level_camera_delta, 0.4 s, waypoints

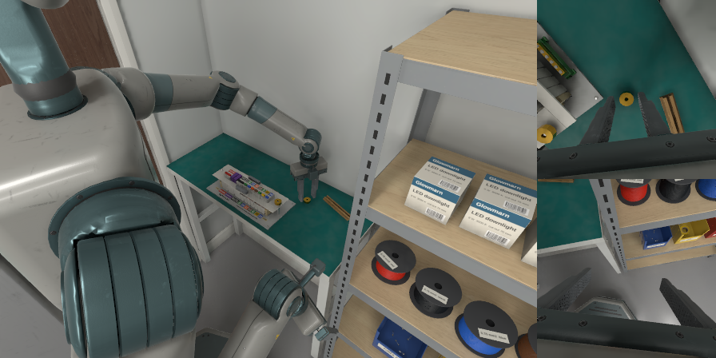R 82 751 367, 35 88 33, 51 12 -85, 128. L 113 850 868, 0 100 0, 94 0 33, 43. Base. Camera 883, -3 66 75, 100 5 0

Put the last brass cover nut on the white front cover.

R500500500500500500500 L501517499500501500500 B500500500
